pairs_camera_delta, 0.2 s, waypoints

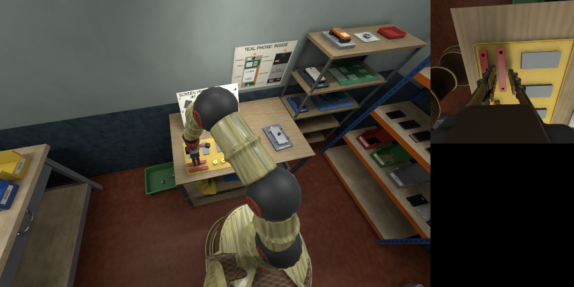R -121 112 1017, -1 54 84, -22 -82 53, 29. Base. Camera 966, 0 -54 -84

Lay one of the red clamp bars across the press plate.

position x=+0 y=+5 z=+7 | base forward=+0 left=+0 turn_left=+0.0
